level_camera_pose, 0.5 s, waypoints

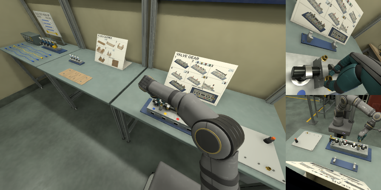R 116 490 413, 0 100 0, 96 0 27, 5, tips 12 26 104, 14 51 105, 6 38 53. Base. Camera 597, 0 71 70, 100 0 0
R529622353500600500596500527005t500500500i500500500m500500500 B500500500

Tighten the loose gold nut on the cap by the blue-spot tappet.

R529623353500600499507501600009t501498500i500502500m500500501
